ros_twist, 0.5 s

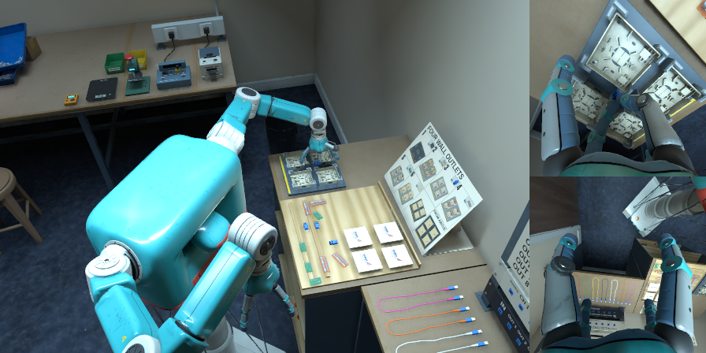R 381 -172 1314, 0 0 -100, 0 100 0, 126, tips 0 -73 123, 72 0 123, 0 72 123, -72 0 123. L 147 718 904, 4 3 -100, 49 -87 -1, 0, tips 0 7 122, 76 0 122, 0 -6 122, -75 0 122. Base. Camera 682 -598 2170, -38 62 -69, 88 47 -7

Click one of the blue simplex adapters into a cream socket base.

right_twist: {linear: {x: -0.001, y: 0.000, z: 0.000}, angular: {x: 0.00, y: 0.00, z: 0.00}}
right_gripper: {position: 0.126}
right_thumb: {thumb_x: 0.000, thumb_y: 0.000, thumb_z: 0.000}
right_index: {index_x: 0.000, index_y: 0.000, index_z: 0.000}
right_middle: {middle_x: 0.000, middle_y: 0.000, middle_z: 0.000}
right_ring: {ring_x: 0.000, ring_y: 0.000, ring_z: 0.000}
left_twist: {linear: {x: -0.045, y: 0.079, z: -0.046}, angular: {x: -0.01, y: -0.15, z: 0.50}}
left_gripper: {position: 0.000}
left_thumb: {thumb_x: 0.000, thumb_y: 0.000, thumb_z: 0.000}
left_index: {index_x: 0.000, index_y: 0.000, index_z: 0.000}
left_middle: {middle_x: 0.000, middle_y: 0.000, middle_z: 0.000}
left_ring: {ring_x: 0.000, ring_y: 0.000, ring_z: 0.000}
cmd_vel: {linear: {x: 0.000, y: 0.000}, angular: {z: 0.000}}
